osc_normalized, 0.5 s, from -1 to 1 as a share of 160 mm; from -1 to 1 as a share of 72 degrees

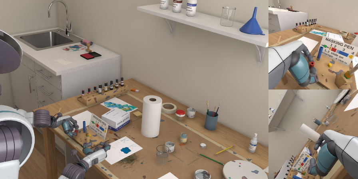R 615 18 858, 53 85 -4, 85 -53 -5, 21, tips 24 29 133, 25 87 135, 8 55 93. L 638 244 788, 45 -44 -78, -71 -70 -1, 13, tips 24 -35 133, 26 -82 135, 9 -55 92. Base. Camera -171 -1099 1854, 61 66 -44, 75 -66 5

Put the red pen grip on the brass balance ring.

[0.000, 0.000, 0.000, 0.000, 0.000, 0.000, 0.64, 0.000, 0.000, 0.000, 0.000, 0.000, 0.000, 0.000, 0.000, 0.000, 0.000, 0.000, 0.000, 0.000, 0.000, 0.000, 0.90, 0.001, -0.028, 0.000, 0.001, 0.044, 0.000, 0.000, 0.000, 0.000, 0.000, 0.000, 0.000]
